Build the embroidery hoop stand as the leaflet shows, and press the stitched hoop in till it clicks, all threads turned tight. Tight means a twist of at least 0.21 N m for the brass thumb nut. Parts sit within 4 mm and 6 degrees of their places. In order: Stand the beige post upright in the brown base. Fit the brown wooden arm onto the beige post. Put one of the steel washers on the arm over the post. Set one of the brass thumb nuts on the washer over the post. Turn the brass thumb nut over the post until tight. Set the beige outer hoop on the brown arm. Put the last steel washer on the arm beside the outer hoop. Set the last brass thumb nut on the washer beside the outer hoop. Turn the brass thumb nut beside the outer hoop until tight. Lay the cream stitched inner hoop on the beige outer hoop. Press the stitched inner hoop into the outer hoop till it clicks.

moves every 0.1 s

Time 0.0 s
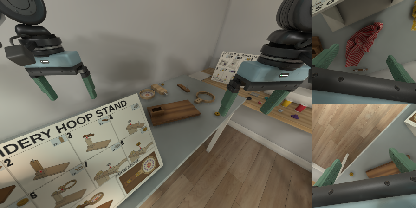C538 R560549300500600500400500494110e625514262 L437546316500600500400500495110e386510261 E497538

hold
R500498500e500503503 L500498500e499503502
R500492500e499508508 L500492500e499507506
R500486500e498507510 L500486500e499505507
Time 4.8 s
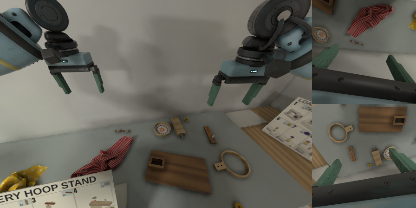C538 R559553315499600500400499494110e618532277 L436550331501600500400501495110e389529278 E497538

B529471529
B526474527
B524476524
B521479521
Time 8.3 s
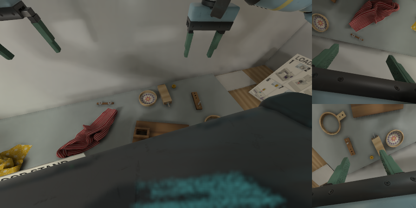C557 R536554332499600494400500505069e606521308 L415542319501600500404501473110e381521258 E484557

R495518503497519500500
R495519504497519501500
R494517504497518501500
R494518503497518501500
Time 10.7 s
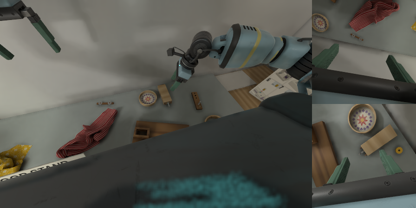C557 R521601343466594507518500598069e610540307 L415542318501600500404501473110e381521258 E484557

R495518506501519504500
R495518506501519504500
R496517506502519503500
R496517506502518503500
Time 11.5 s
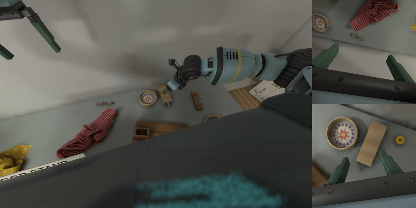C557 R518616348468590530568500573069e608549308 L415542318501600500404501473110e381521258 E484557

R497518506502519503500e491510504
R497517506503519503500
R498517507503519502500
R497517506503519501500
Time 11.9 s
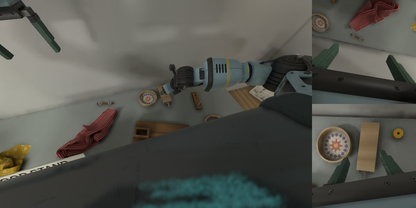C557 R517624351475587542586500551069e603554310 L415542318501600500404500473110e381521258 E484557

R498517507503519501500
R498517506503518502500e484511504
R499514505503515501500e486507504
R499510504502511501500
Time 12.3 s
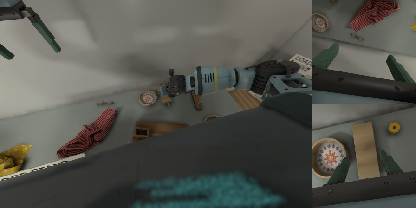C557 R516631353485585550596500529069e597560312 L415542319501600500404501473110e381521258 E484557

R500507502501506500500
hold
hold
R500500500500500500500
R500501501
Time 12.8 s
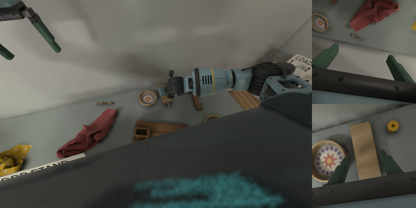C557 R515632354487585551597500526069e595561312 L415542319501600500404501473110e381521258 E484557

R499507504
R499513507
R499516509
R499515510
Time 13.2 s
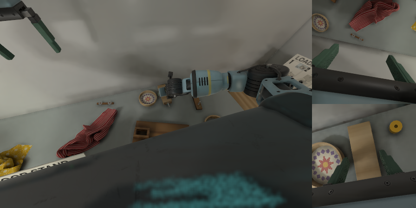C557 R515637357487585551597500526069e594564312 L415542319501600500404501473110e381521258 E484557

R499515509
R499514508
R499508505
hold
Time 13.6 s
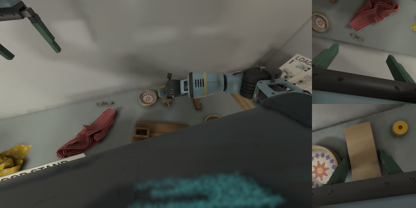C557 R515642360487585551597500526069e591566312 L415542319501600500404501473110e381521258 E484557

hold
R500500500500500500471
hold
hold
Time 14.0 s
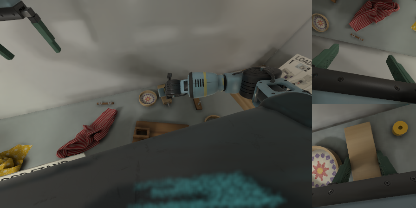C557 R515642360487585551597500526056e591566312 L415542319501600500404501473110e381521258 E484557

hold
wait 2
R500491499499500500500
R500481498497501499500e502487504
R497475494493502498500e498482507
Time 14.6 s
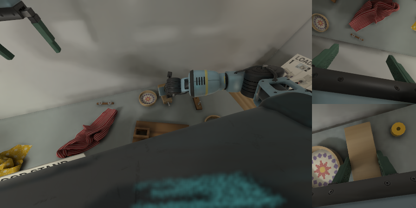C557 R515638359487586550597500525055e592564313 L415542319501600500404500473110e381521258 E484557

R494475487489502497500e494482507
R490474481485502497500e490483507
R488473476483503497500e487484508
R487475472482504496500
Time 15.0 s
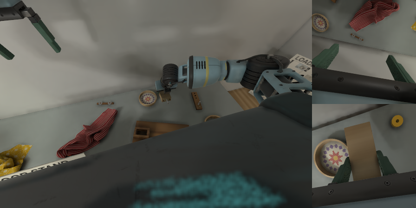C557 R511627352493595531598501521055e588557316 L415542319501600500404501473110e381521258 E484557

R486476470481504496500
R485476469481504497500
R485479468481504498500
R484480467482504498500
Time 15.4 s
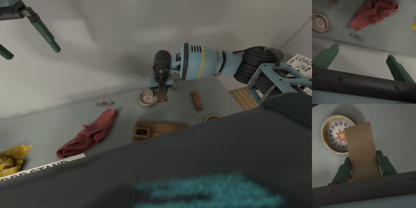C557 R505617339498600504599501515055e581553319 L415542318501600500404501473110e381521258 E484557

R484481466482504498500
R483483465481504499500
R483485464481503499500
R484488464482503499500
